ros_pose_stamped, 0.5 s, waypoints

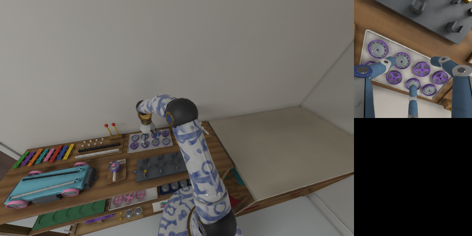R 539 194 870, -2 0 -100, 9 100 0, 78, tips 0 -47 147, 41 24 147, -41 24 147. Base. Camera 22 133 1485, 73 -17 -66, -22 -98 0
pose: {position: {x: 0.5390, y: 0.1937, z: 0.8702}, orientation: {x: -0.045, y: -0.999, z: -0.002, w: 0.010}}
gripper: {position: 0.0779}
thumb: {thumb_x: 0.0000, thumb_y: -0.0465, thumb_z: 0.1470}
index: {index_x: 0.0406, index_y: 0.0237, index_z: 0.1468}
middle: {middle_x: -0.0410, middle_y: 0.0238, middle_z: 0.1469}
base: {forward: 0.0000, left: 0.0000, turn_left: 0.000}

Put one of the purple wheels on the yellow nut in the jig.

pose: {position: {x: 0.6301, y: 0.1674, z: 0.8428}, orientation: {x: 0.037, y: -0.999, z: -0.004, w: 0.007}}
index: {index_x: 0.0404, index_y: 0.0237, index_z: 0.1469}
middle: {middle_x: -0.0410, middle_y: 0.0236, middle_z: 0.1469}
base: {forward: 0.0001, left: 0.0001, turn_left: 0.000}
